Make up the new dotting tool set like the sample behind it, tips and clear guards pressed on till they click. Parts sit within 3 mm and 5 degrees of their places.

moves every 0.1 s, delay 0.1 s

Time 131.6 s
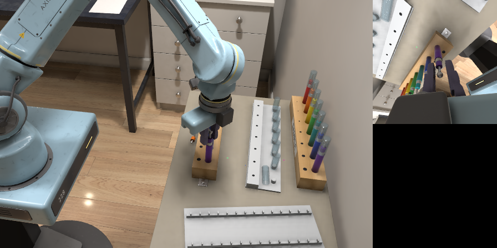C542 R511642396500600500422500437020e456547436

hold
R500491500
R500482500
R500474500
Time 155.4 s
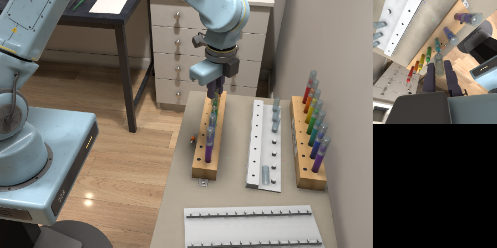C542 R515626418500600500427500431017e444544444

R500508500
R500510500
R500511500
R500511500
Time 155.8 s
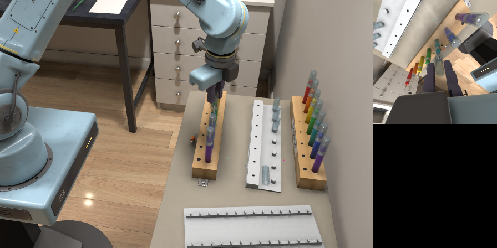C542 R514630418500600500427500431017e445545444

R501510500
R500509500
R500508500
R500508500
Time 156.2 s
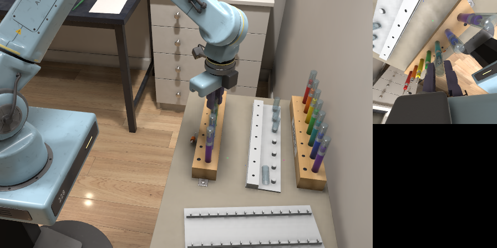C542 R515634418500600500427500431017e447547445

R500510500
R499511500
R500509500
R500507500
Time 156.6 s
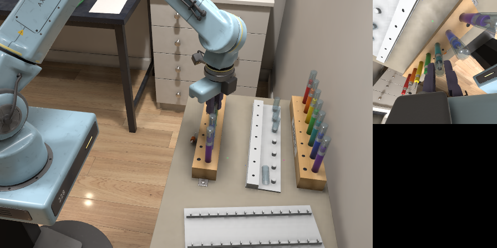C542 R515638418500600500427500431017e449549446

hold
hold
R500504501
R500502501
R500501500
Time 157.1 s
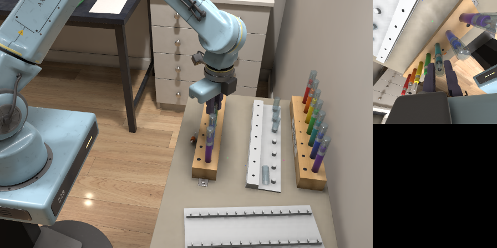C542 R515638418500600500427500431017e449549446

hold
hold
hold
R501501501500500500510
R502501502500500500508
